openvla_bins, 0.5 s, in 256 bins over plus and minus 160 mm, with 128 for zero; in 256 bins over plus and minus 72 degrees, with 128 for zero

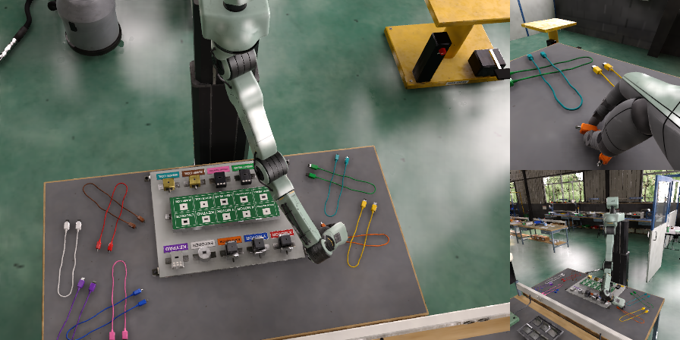R 280 232 2112, -24 0 97, 93 -27 23, 0, tips 19 43 148, 21 71 151, 8 53 84, -14 49 75. Base. Camera 2754, 8 -48 -87

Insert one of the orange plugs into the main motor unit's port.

127 129 128 146 137 155 0 128 128 128 128 128 128 128 128 128 128 128 128 128 128 128
